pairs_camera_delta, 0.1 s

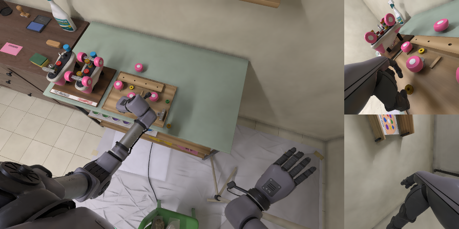R 369 165 547, 82 -18 54, 18 -82 -54, 96, tips 15 -12 123, 26 105 124, 5 106 125, -16 106 122, -40 102 103. L -221 -32 902, 0 37 93, 84 51 -20, 18, tips 16 -24 109, 23 -69 110, 5 -43 74, -11 -40 66, -27 -37 59. Base. Head 33 69. Camera 869, 0 -36 -93

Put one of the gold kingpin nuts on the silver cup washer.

R: position x=+0 y=+0 z=+0 rotation rx=+0.0 ry=-0.1 rz=-0.1 index index_x=+0 index_y=+0 index_z=+0 middle middle_x=+0 middle_y=+0 middle_z=+0 ring ring_x=+0 ring_y=+0 ring_z=+0 | L: position x=+4 y=+3 z=+4 rotation rx=+0.1 ry=+0.1 rz=-0.1 thumb thumb_x=+0 thumb_y=+0 thumb_z=+0 index index_x=+0 index_y=+0 index_z=+0 middle middle_x=+0 middle_y=+0 middle_z=+0 ring ring_x=+0 ring_y=+0 ring_z=+0 little little_x=+0 little_y=+0 little_z=-1 | base forward=+0 left=+0 turn_left=+0.0 | head pan=-0.2 tilt=-0.1
